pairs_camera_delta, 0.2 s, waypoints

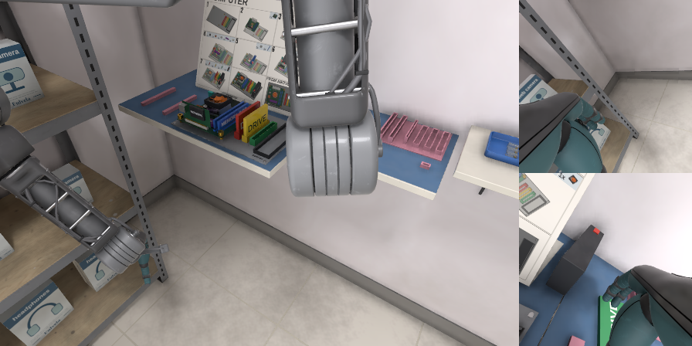R 192 -148 821, 5 79 61, 69 -47 55, 80, tips 15 -1 125, 23 95 125, 7 95 125, -10 40 66. L -308 242 851, 0 77 64, 34 60 -72, 96, tips 15 12 123, 21 -106 124, 4 -106 125, -13 -107 122. Camera 1364, 0 -77 -64

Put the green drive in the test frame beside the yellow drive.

R: position x=+19 y=+6 z=+5 rotation rx=+0.4 ry=+14.3 rz=+12.5 thumb thumb_x=+0 thumb_y=+0 thumb_z=+0 index index_x=+0 index_y=+0 index_z=+0 middle middle_x=+0 middle_y=+0 middle_z=+0 ring ring_x=+0 ring_y=+0 ring_z=+0 | L: position x=+0 y=+0 z=+0
